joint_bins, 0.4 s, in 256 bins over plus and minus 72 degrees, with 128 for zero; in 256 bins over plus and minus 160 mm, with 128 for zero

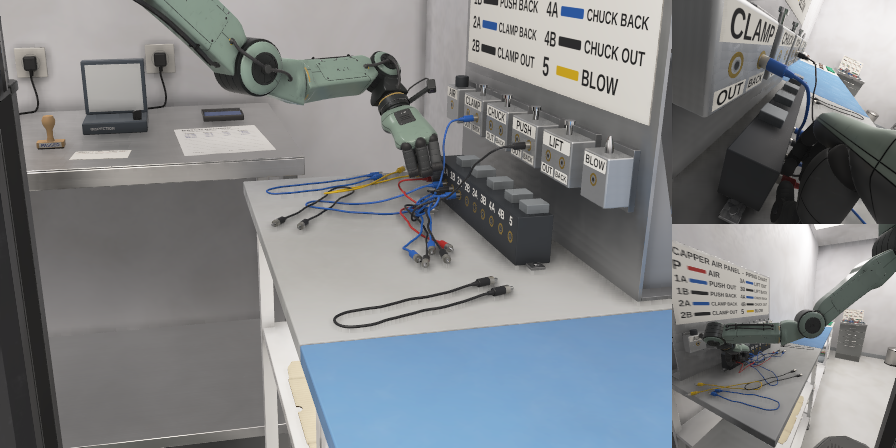R joints -33 41 48 -45 -101 124, 689 193 35, 26 -12 -96, -1 -99 12, 0, tips 20 42 127, 25 68 130, 8 52 82, -13 49 74. Torso joints 708. Base. Camera 220 -1326 477, 17 93 -32, 98 -18 -1

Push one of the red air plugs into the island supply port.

128 128 128 128 128 128 23 128 126 129 127 132 128 128 128 130 128 126 130 128 128 128 128
